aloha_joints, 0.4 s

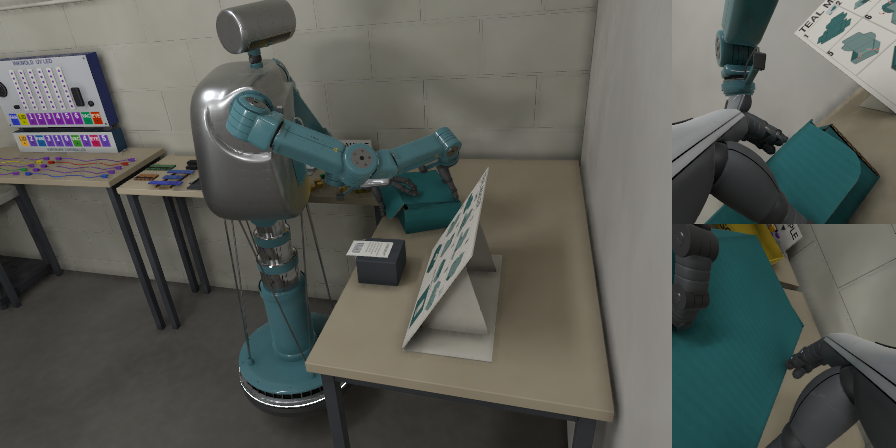R joints 62 7 -49 50 73 -65 -76, 598 -27 92, 26 2 -96, -7 100 1, 96, tips 14 -12 122, 20 107 124, 4 106 125. L joints 31 12 -81 102 -44 -69 80, 434 -62 73, 58 -15 -80, -77 19 -60, 96, tips 16 22 118, 21 -106 124, 4 -106 125. Torso joints 344. Base. Camera 348 -1530 811, -7 88 -47, 99 2 -12
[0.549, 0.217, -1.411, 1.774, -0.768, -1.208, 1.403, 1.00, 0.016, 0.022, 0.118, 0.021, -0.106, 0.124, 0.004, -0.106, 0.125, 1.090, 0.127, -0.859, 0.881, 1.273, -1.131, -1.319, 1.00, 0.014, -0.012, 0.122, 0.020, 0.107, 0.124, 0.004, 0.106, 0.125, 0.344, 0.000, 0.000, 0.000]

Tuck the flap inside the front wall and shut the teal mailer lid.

[0.635, 0.210, -1.330, 1.861, -0.529, -1.268, 1.227, 1.00, 0.011, 0.015, 0.120, 0.021, -0.106, 0.124, 0.004, -0.107, 0.125, 1.088, 0.116, -0.867, 0.854, 1.269, -1.129, -1.334, 0.93, 0.019, -0.008, 0.123, 0.024, 0.101, 0.125, 0.004, 0.106, 0.125, 0.345, 0.000, 0.000, 0.000]
